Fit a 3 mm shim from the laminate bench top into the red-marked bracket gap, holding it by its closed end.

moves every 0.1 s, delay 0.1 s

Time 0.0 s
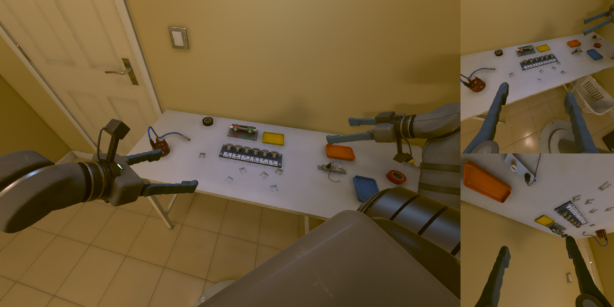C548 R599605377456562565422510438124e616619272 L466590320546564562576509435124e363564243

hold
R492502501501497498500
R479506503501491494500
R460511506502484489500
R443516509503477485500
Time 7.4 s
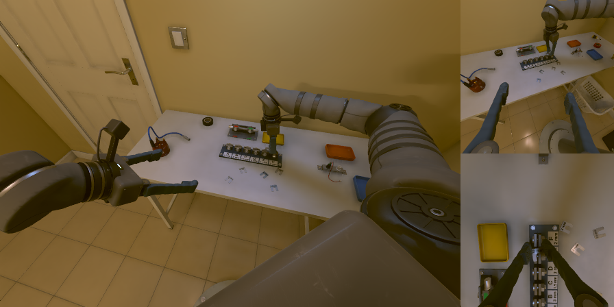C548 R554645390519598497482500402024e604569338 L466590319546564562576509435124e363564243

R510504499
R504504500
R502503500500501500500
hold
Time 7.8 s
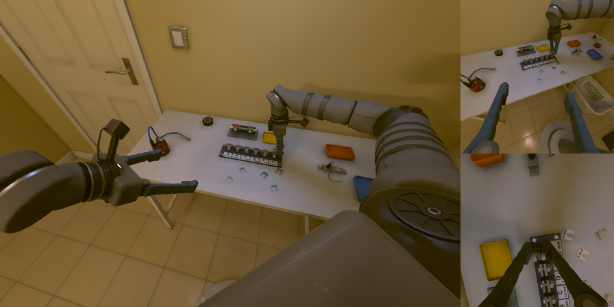C548 R557646390520598496478500402024e605569337 L466590320546564562576509435124e363564243

hold
hold
R499502498500499500500
R498503496500498500500
R498504496
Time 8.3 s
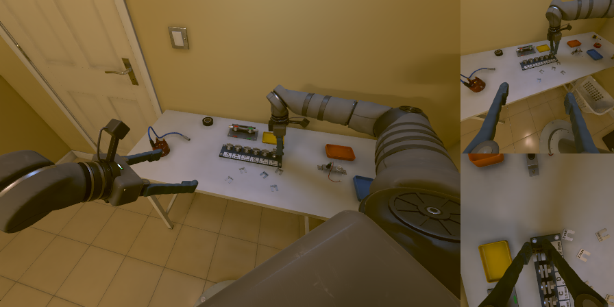C548 R557647389520598496478500402024e605569337 L466590320546564562576509435124e363564243

R499503497500498500514
hold
hold
hold
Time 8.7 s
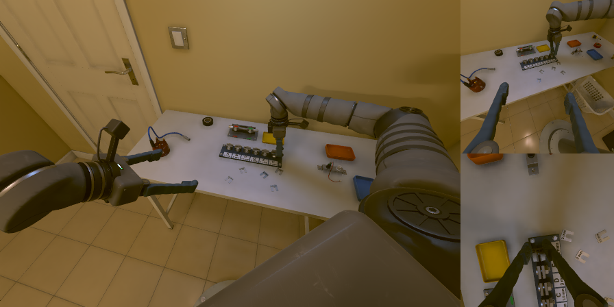C548 R556648389520598496480500402024e605570337 L466590320546564562576509435124e363564243

hold
hold
R500500500500500501500
R500501500501501506500
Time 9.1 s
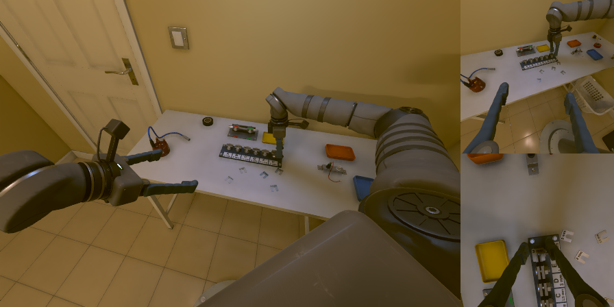C548 R556648389519598496480500402038e605570337 L466590320546564562576509435124e363564243

R500501500503501512500
R501503500505501520500
R501503500506501526500
R500503500507501531500
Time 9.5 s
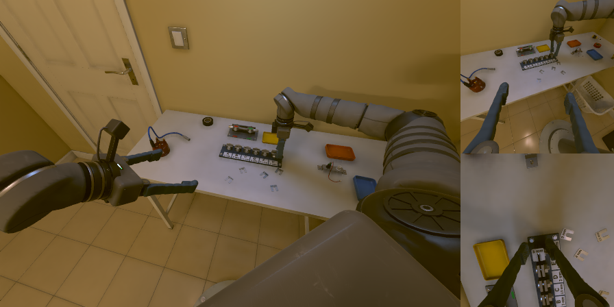C548 R556649389502600500479500402038e613569331 L466590320546564562576509435124e363564243

R499502500507501533500
R499501500508502534500
R498501501508502534500
R498501502508501534500
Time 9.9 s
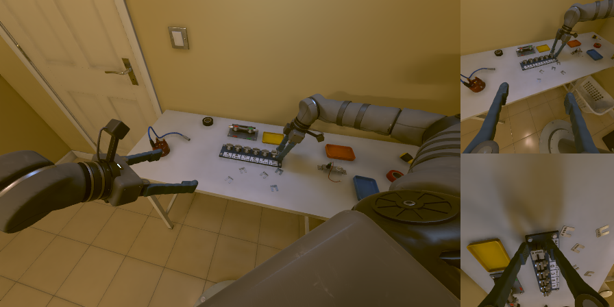C548 R556650388466594507478499402038e625562320 L466590320546564562576509435124e363564243

R498501502509501534500
R500501503509502533500
R501502503509502532500
R502502505508502527500
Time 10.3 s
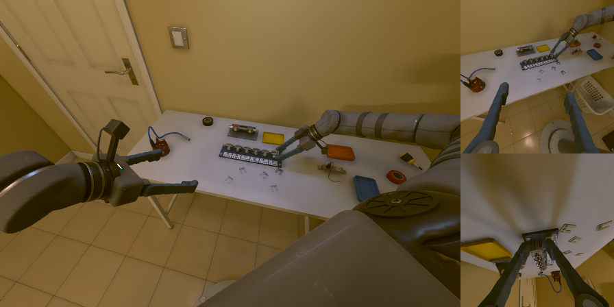C548 R555650388435575513479499402038e628559315 L466590319546564562576509435124e363564243

R502502505507502522500
R501500503505501516500
R500500502503501510500
hold
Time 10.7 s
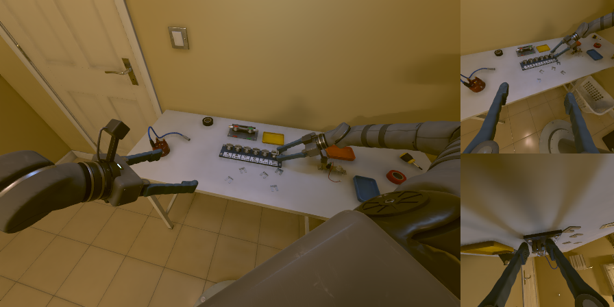C548 R555651389421559518477500403038e628561315 L466590320546564562576509435124e363564243

hold
hold
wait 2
R499500499500500500462
hold
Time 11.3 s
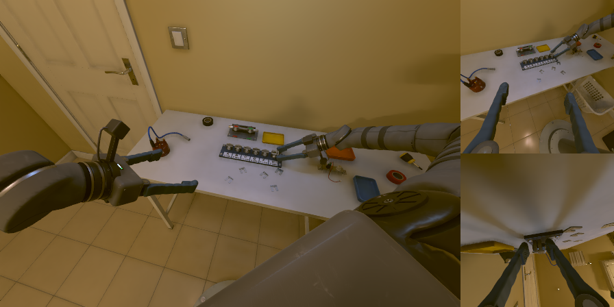C548 R555651389420558519477500403038e628561315 L466590320546564562576509435124e363564243

hold
hold
hold
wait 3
R500494500
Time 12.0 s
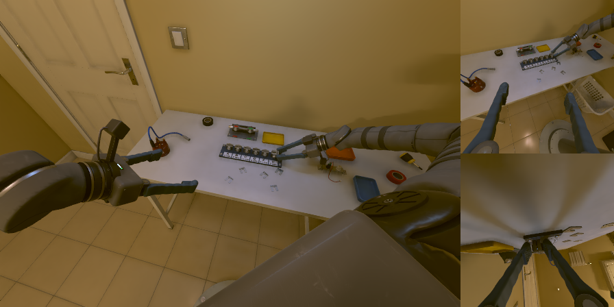C548 R555651389420557519477500403027e628561315 L466590320546564562576509435124e363564243

R499487500501499500500
R495479505503496496500
R489475509506491490500
R481475517510485483500
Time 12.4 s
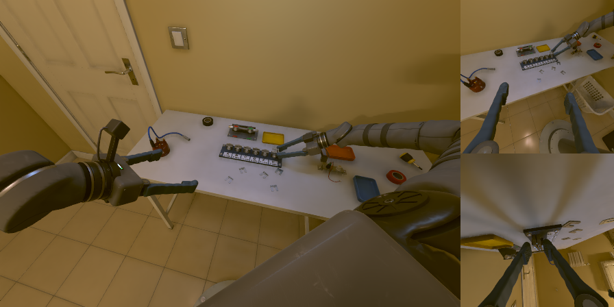C548 R553646390422560517481503402027e629559314 L466590320546564562576509435124e363564243

R476477523514480476500
R472478528517477472500
R472479533519476469500
R472479535521475468500
